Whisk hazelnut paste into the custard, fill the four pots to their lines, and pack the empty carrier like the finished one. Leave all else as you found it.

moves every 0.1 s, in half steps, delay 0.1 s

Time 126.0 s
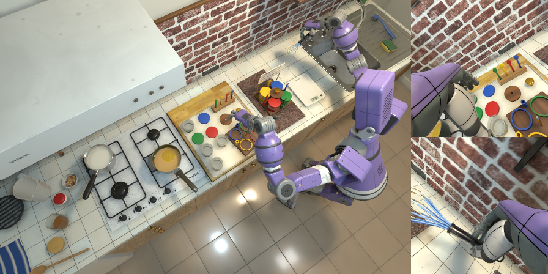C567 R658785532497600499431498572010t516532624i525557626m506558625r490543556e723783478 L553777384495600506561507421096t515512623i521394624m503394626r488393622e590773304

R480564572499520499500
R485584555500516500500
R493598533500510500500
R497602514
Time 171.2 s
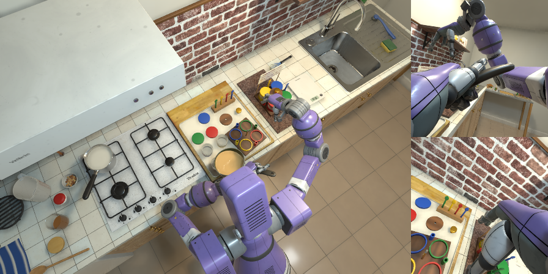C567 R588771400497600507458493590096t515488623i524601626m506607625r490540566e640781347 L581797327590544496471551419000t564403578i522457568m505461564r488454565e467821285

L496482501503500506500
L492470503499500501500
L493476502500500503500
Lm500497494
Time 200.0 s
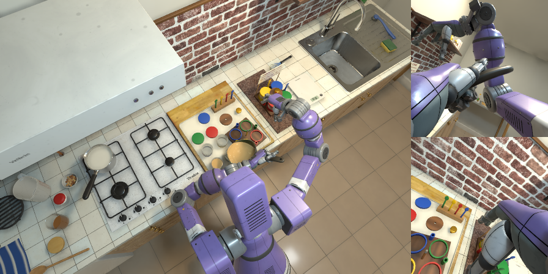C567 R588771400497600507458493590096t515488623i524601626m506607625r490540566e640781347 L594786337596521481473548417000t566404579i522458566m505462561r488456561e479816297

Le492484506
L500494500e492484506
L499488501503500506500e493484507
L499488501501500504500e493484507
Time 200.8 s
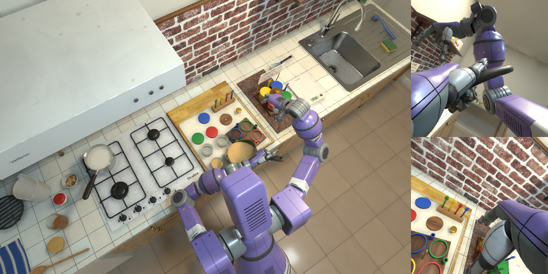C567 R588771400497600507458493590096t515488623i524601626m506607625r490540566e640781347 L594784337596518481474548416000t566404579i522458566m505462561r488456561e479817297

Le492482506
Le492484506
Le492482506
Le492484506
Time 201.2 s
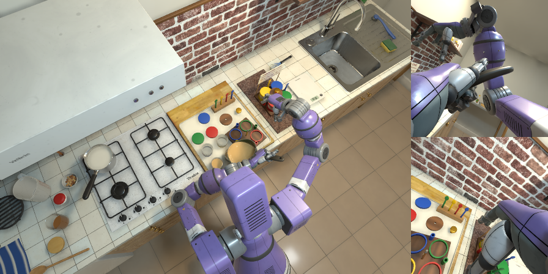C567 R588771400497600507458493590096t515488623i524601626m506607625r490540566e640781347 L594784337596518481474548416000t566404579i522458566m505462561r487456561e479817297

L500494500e492484506
L497492500503500508500e492484506
Le490484507
L499496499504500507500e490484507
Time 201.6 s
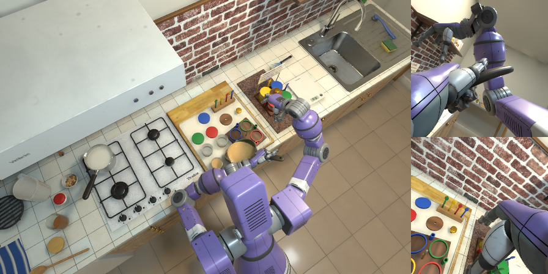C567 R588771400497600507458493590096t515488623i524601626m506607625r490540566e640781347 L594784338596518481474547416000t566404579i522458566m505462561r487456561e479817297

Le492484506
Le492482506
Le492484506
Le492484506
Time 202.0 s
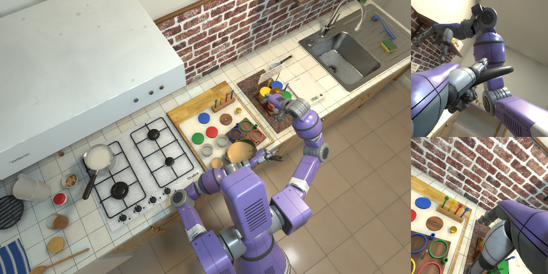C567 R588771400497600507458493590096t515488623i524601626m506607625r490540566e640781347 L593784338597517481475548416000t566404579i522458566m505462561r487456561e479817297

Le492484506
Le492482506
L500496500503500508500e492484506
L499492501e492484506
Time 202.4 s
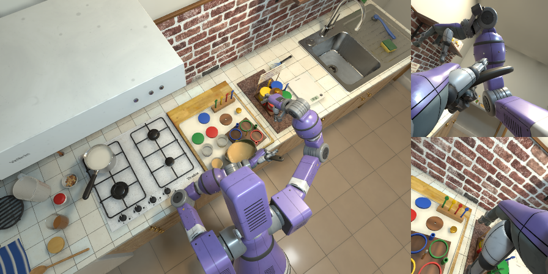C567 R588771400497600507458493590096t515488623i524601626m506607625r490540566e640781347 L593784338597517481475548416000t566404579i522458566m505462561r487456561e479817297

Lm500497494e492484506
L500494500504500507500e492484506
Le492484506
Le492486506
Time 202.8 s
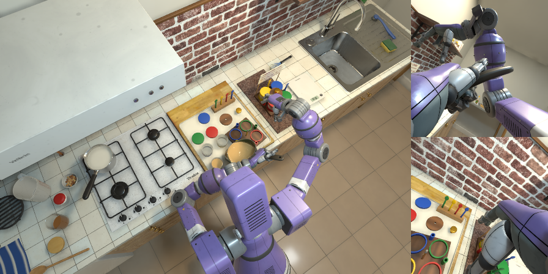C567 R588771400497600507458493590096t515488623i524601626m506607625r490540566e640781347 L593783338597517481475547415000t566404579i522458566m505462561r487456561e479816297

Le492484506
Le492484506
Le490484504
Le490484504
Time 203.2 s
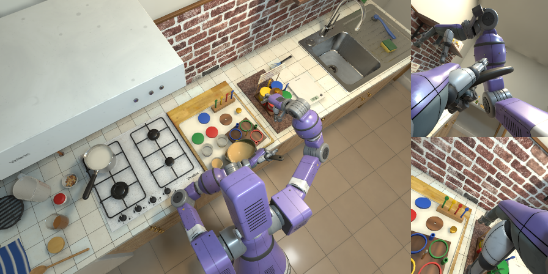C567 R588771400497600507458493590096t515488623i524601626m506607625r490540566e640781347 L593783338597516481475547415000t566404579i522458566m505462561r487456561e479817297

Le490484504
L500498497e492484506
L506512494507500515500e492486506
L513526490513502521500e496488507
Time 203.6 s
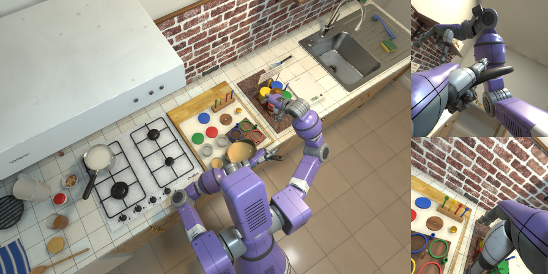C567 R588771400497600507458493590096t515488623i524601626m506607625r490540566e640781347 L593783338597517481475547416000t566404579i522458566m505462561r487456561e479816297

L515526490512502520500e496488507
L510516493509500517500e496488507
L503504497e494486506
Le492484506
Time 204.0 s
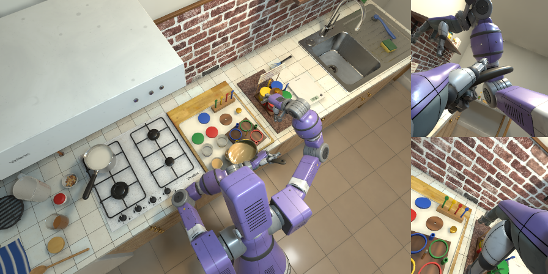C567 R588771400497600507458493590096t515488623i524601626m506607625r490540566e640781348 L596788336595525482471549418000t566404579i522458566m505462561r487456561e480817297

Le492482506
Le492484506
Le492484506
Le492484506
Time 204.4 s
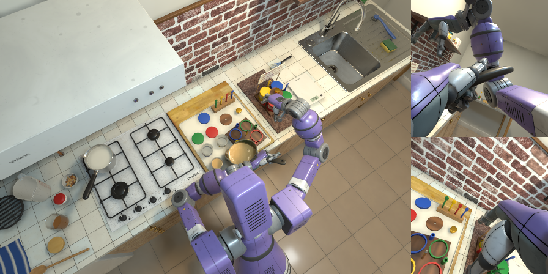C567 R588771400497600507458493590096t515488623i524601626m506607625r490540566e640781347 L596789336595525482471549418000t566404579i522458566m505462561r487456561e480817297

Le493484507
Le493486507
Le493486507
Le492484506
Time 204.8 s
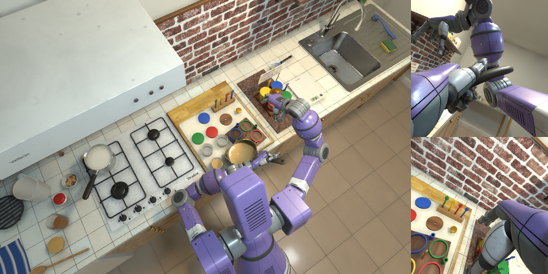C567 R588771400497600507458493590096t515488623i524601626m506607625r490540566e640781347 L596789336595525482471549418000t566404579i522458566m505462561r487456561e480817297

Le493484504
Le492484506
Le492484506
Le492486506
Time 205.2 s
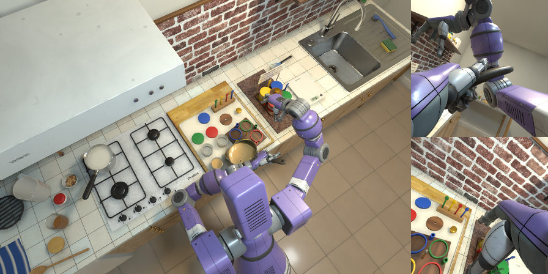C567 R588771400497600507458493590096t515488623i524601626m506607625r490540566e640781347 L596789336595525482471549418000t566404579i522458566m505462561r487456561e480817297

Le494486506
Le493486507
Le493484507
Le492484506
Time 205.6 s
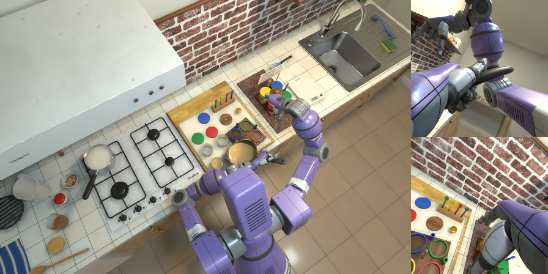C567 R588771400497600507458493590096t515488623i524601626m506607625r490540566e640781347 L596789336595525482471549418000t566404579i522458566m505462561r487456561e480817297

Le492484506
Le492484506
Le492486506
Le492484506
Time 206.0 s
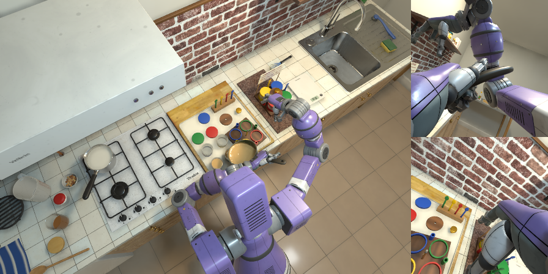C567 R588771400497600507458493590096t515488623i524601626m506607625r490540566e640781347 L596789336595525482471549418000t566404579i522458566m505462561r487456561e480817297

Le492486506
Le492484506
Le492486506
Le492484506
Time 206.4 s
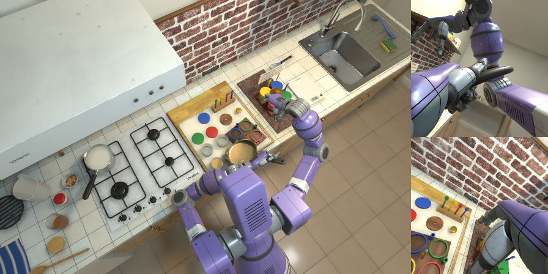C567 R588771400497600507458493590096t515488623i524601626m506607625r490540566e640781347 L596789336595525482471549418000t566404579i522458566m505462561r487456561e480817297

Le492484506
Le492484506
Le492486506
Le494486506
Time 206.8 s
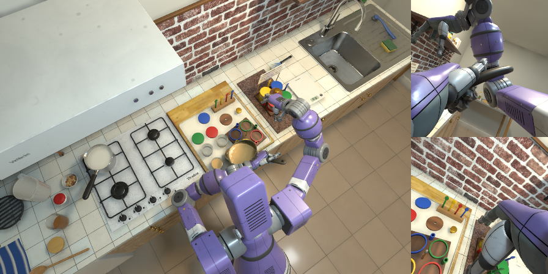C567 R588771400497600507458493590096t515488623i524601626m506607625r490540566e640781347 L596789336595525482471549418000t566404579i522458566m505462561r487456561e480817297

Le493484507
Le492484506
Le492486506
Le493486504
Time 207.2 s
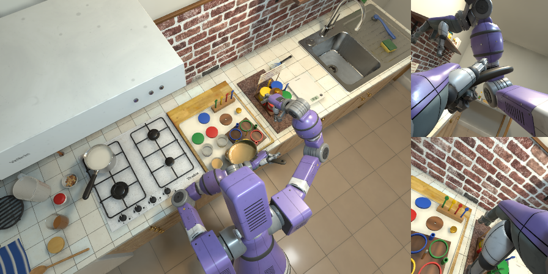C567 R588771400497600507458493590096t515488623i524601626m506607625r490540566e640781347 L596789336595525482471549418000t566404579i522458566m505462561r487456561e480817297

Le492484506
Le493484507
Le493486507
Le493486507
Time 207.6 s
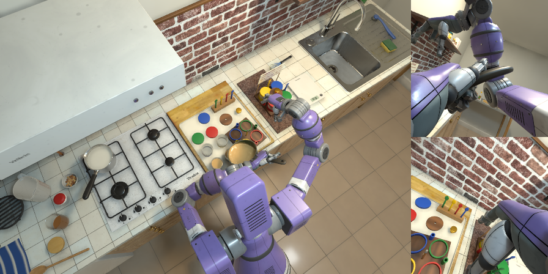C567 R588771400497600507458493590096t515488623i524601626m506607625r490540566e640781347 L596789336595525482471549418000t566404579i522458566m505462561r487456561e480817297

Le492484506
Le492484506
Le492484506
Le492486506
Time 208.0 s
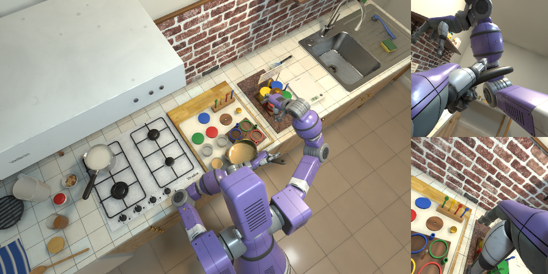C567 R588771400497600507458493590096t515488623i524601626m506607625r490540566e640781347 L596789336595525482471549418000t566404579i522458566m505462561r487456561e480817297

Le492484506
Le492484506
Le492484506
Le493486504
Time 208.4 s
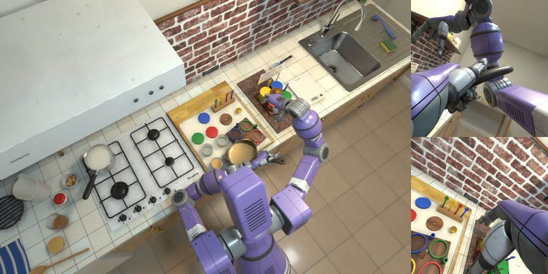C567 R588771400497600507458493590096t515488623i524601626m506607625r490540566e640781347 L596789336595525482471549418000t566404579i522458566m505462561r487456561e480817297

Le493486504
Le493484507
Le493486507
Le493486507
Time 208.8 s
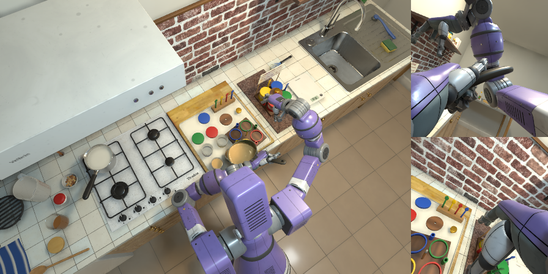C567 R588771400497600507458493590096t515488623i524601626m506607625r490540566e640781347 L596789336595525482471549418000t566404579i522458566m505462561r487456561e480817297

Le492484506
Le492484506
Le492484506
Le492486506
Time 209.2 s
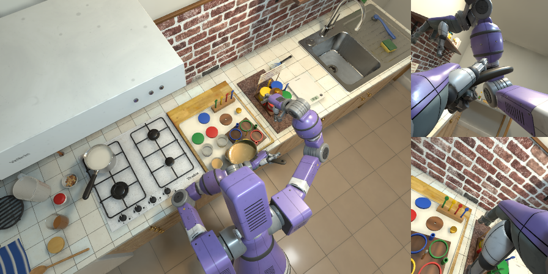C567 R588771400497600507458493590096t515488623i524601626m506607625r490540566e640781347 L596789336595525482471549418000t566404579i522458566m505462561r487456561e480817297

Le492484506
Le492484506
Le492486506
Le492486506
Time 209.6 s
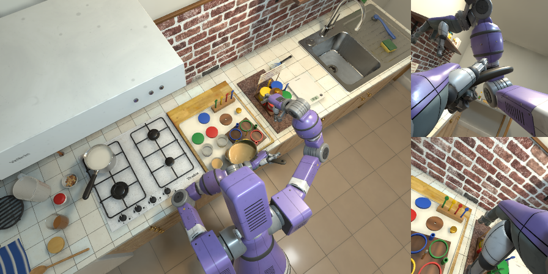C567 R588771400497600507458493590096t515488623i524601626m506607625r490540566e640781347 L596789336595525482471549418000t566404579i522458566m505462561r487456561e480817297

Le494486506
Le492484506
Le492484506
Le492484506
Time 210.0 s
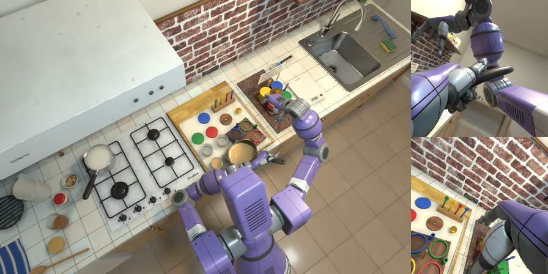C567 R588771400497600507458493590096t515488623i524601626m506607625r490540566e640781347 L596789336595525482471549418000t566404579i522458566m505462561r487456561e480817297

Le492486506
Le493486507
Le493484507
Le492484506
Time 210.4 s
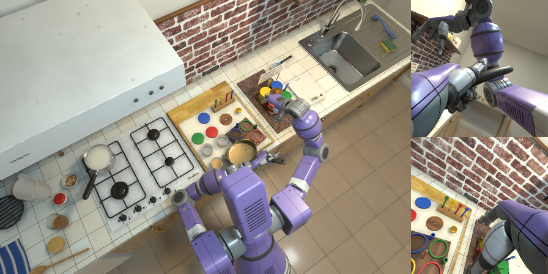C567 R588771400497600507458493590096t515488623i524601626m506607625r490540566e640781347 L596789336595525482471549418000t566404579i522458566m505462561r487456561e480817297

Le492484506
Le493486504
Le493486504
Le492484506
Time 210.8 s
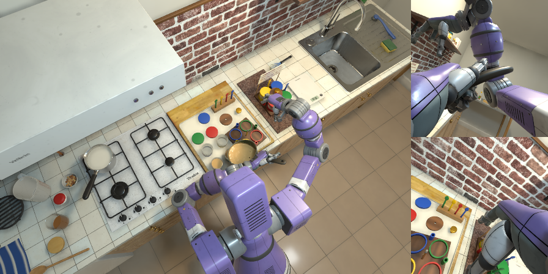C567 R588771400497600507458493590096t515488623i524601626m506607625r490540566e640781347 L596789336595525482471549418000t566404579i522458566m505462561r487456561e480817297

Le493484507
L500498503506500511500e494484509
L503500508507498513500e496482510
L503502523507494515500e499478513
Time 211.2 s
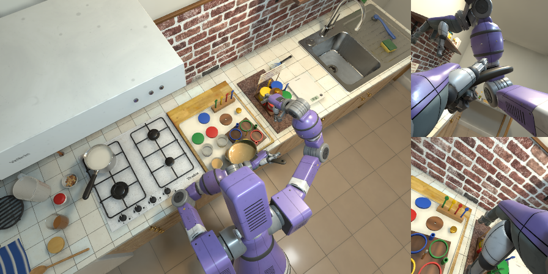C567 R588771400497600507458493590096t515488623i524601626m506607625r490540566e640781347 L596789337595526482471550418000t566404579i522458566m505462561r487456561e480817297

L502502535509492517500e502476516
L499502550509488517500e504476515
L495500559509486514500e506476517
L491498567506484511500e506476517
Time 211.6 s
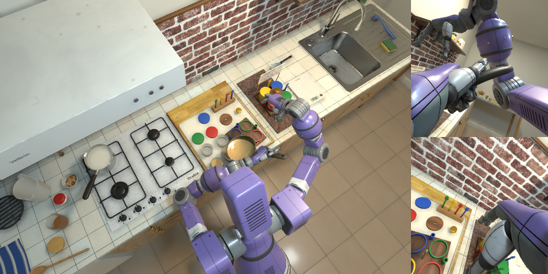C567 R588771400497600507458493590096t515488623i524601626m506607625r490540566e640781347 L596790345594531489474550418000t566404579i522459566m505462561r487456561e482815299

L488498569504486510500e507478515
L488496569504486507500e509478514
L485496567504486507500r500498496e503470517
L484496562503486506500e500466517
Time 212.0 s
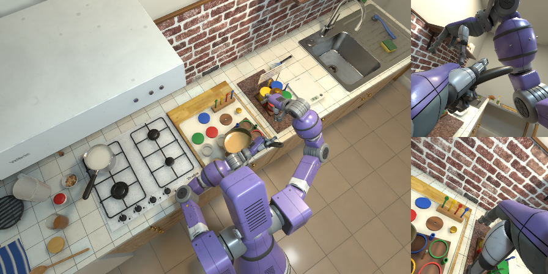C567 R588771400497600507458493590096t515488623i524601626m506607625r490540566e640781347 L594790360595531499483551416000t566404579i522459566m505462561r487456561e484813301

L484492551500488503500e497468514
L486492540499490501500e496472510
L488494530500492503500e496480507
L492494517501496504500e496484504
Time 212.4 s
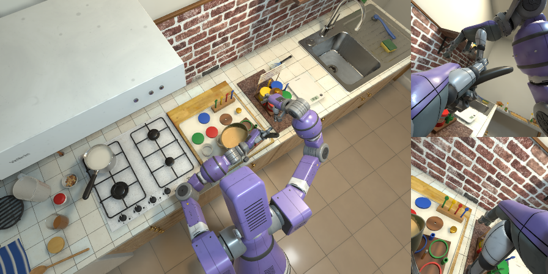C567 R588771400497600507458493590096t515488623i524601626m506607625r490540566e640781348 L591790371596527506491550414000t566404579i522459566m505462561r487456561e485809304

L496496507e494484503
L499496501e494486503
Le494486503
Le494486503
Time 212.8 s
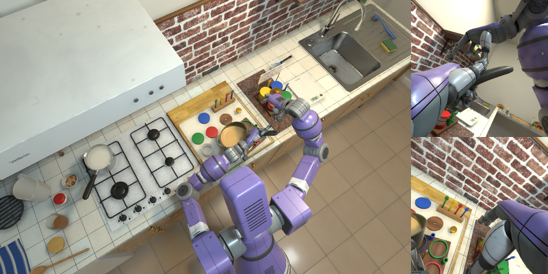C567 R588771400497600507458493590096t515488623i524601626m506607625r490540566e640781348 L590789373596525507493550414000t566404579i522459566m505462561r487456561e485809304

L500496497502500510500e493484504
Le493484504
Le493482504
Le493482504
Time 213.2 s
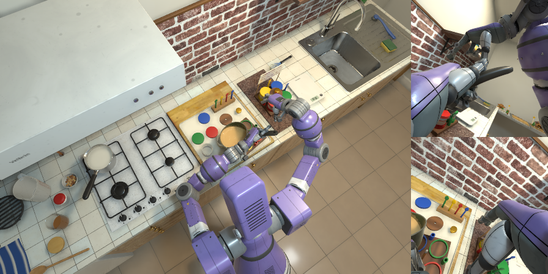C567 R588771400497600507458493590096t515488623i524601626m506607625r490540566e640781348 L590789373596525507493550414000t566404579i522459566m505462561r487456561e485809304

hold
hold
L500492500500500506500
L497488500
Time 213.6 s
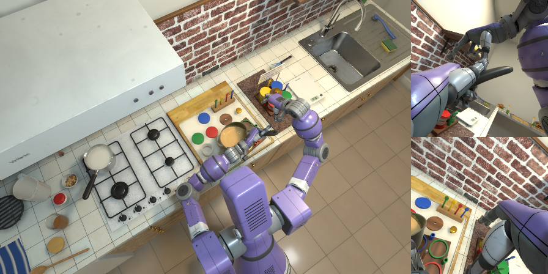C567 R588771400497600507458493590096t515488623i524601626m506607625r490540566e640781348 L590789373596525507493550414000t566404579i522459566m505462561r487456561e485809304

L496488501500498503500e501504499
L496488501503498503500e501506499
L497488500501498501500e500500500
L497486500e496492501
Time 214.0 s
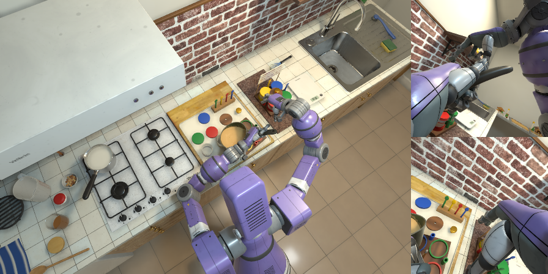C567 R588771400497600507458493590096t515488623i524601626m506607625r490540566e640781348 L589787373597521508496550413000t566404579i522459566m505462561r487456561e486812303

L499490499501500504500e494488503
Le492488503
Lm501496494e492484503
Li500499495e492484503
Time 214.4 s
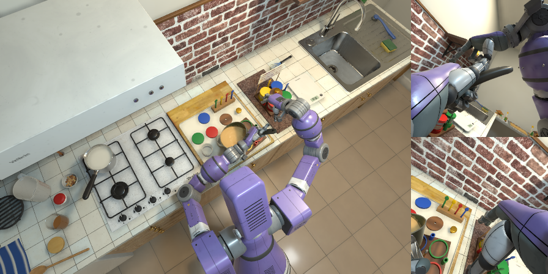C567 R588771400497600507458493590096t515488623i524601626m506607625r490540566e640781348 L589786373598518508498549413000t566404579i522459566m505462560r487456560e487813303

Le492484503
Lm500496494
hold
hold
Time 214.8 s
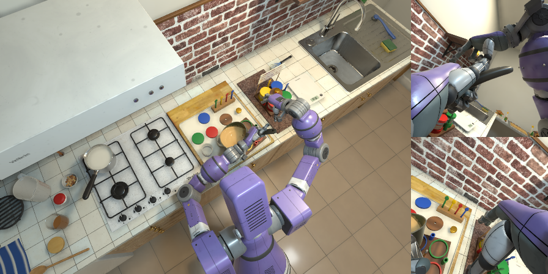C567 R588771400497600507458493590096t515488623i524601626m506607625r490540566e640781348 L589786373598518508498549413000t566404579i522459566m505463560r487456560e487813303

L493486502499500504500
L489476503497500500500e493492502
L490480502499500501500e493492502
Le492488503
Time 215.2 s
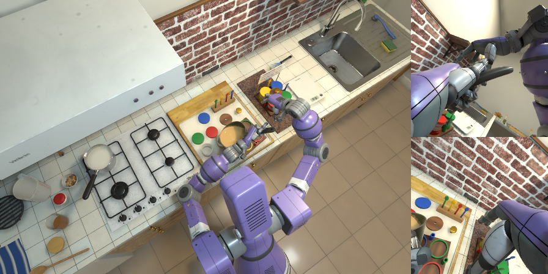C567 R588771400497600507458493590096t515488623i524601626m506607625r490540566e640781348 L587783374599515508500548412000t566404579i522459566m505463560r487456560e487813303

Le492486503
L501496499503500508500e493486504
Le493486504
L500498500e492486503
